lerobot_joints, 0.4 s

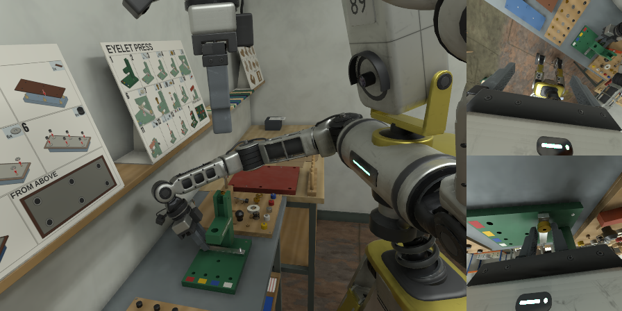R joints 70 28 -78 54 90 -107 33, 469 -227 867, -50 5 -87, -10 -99 0, 28. L joints 161 18 -131 70 -27 108 -143, 376 146 1347, 0 0 -100, 0 -100 0, 110. Torso joints 427. Base. Camera 369 531 1429, -1 -94 -35, -100 4 -8
{"right_j1.pos": 70.4, "right_j2.pos": 27.8, "right_j3.pos": -78.2, "right_j4.pos": 54.4, "right_j5.pos": 90.4, "right_j6.pos": -107.4, "right_j7.pos": 33.1, "right_grip.pos": 25, "left_j1.pos": 161.0, "left_j2.pos": 18.1, "left_j3.pos": -131.0, "left_j4.pos": 70.0, "left_j5.pos": -27.5, "left_j6.pos": 108.3, "left_j7.pos": -143.2, "left_grip.pos": 100, "t1.pos": 427.0, "forward.pos": 0.0, "left.pos": 0.0, "turn_left.pos": 0.0}

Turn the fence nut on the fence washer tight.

{"right_j1.pos": 72.3, "right_j2.pos": 22.6, "right_j3.pos": -78.6, "right_j4.pos": 42.0, "right_j5.pos": 88.7, "right_j6.pos": -108.1, "right_j7.pos": 26.0, "right_grip.pos": 25, "left_j1.pos": 161.1, "left_j2.pos": 18.0, "left_j3.pos": -131.0, "left_j4.pos": 70.0, "left_j5.pos": -27.4, "left_j6.pos": 108.3, "left_j7.pos": -143.2, "left_grip.pos": 100, "t1.pos": 427.0, "forward.pos": 0.0, "left.pos": 0.0, "turn_left.pos": 0.0}
